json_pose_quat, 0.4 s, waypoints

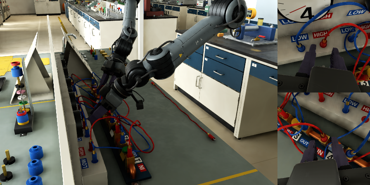R 353 -32 94, 53 45 -72, 66 -75 1, 32. L 439 205 96, 66 -23 -72, -34 -94 -2, 32. Base. Camera 535 960 493, -29 -87 -39, -95 32 0
{"right": {"position": [0.353, -0.032, 0.094], "rotation": [0.127, -0.867, -0.326, -0.354], "gripper": 0.032}, "left": {"position": [0.439, 0.205, 0.096], "rotation": [0.057, 0.912, -0.166, 0.371], "gripper": 0.032}, "base": [0.000, 0.000, 0.000]}

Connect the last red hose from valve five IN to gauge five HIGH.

{"right": {"position": [0.307, -0.057, 0.120], "rotation": [0.034, -0.873, -0.435, -0.217]}, "left": {"position": [0.344, 0.230, 0.153], "rotation": [-0.025, 0.922, -0.308, 0.233]}}
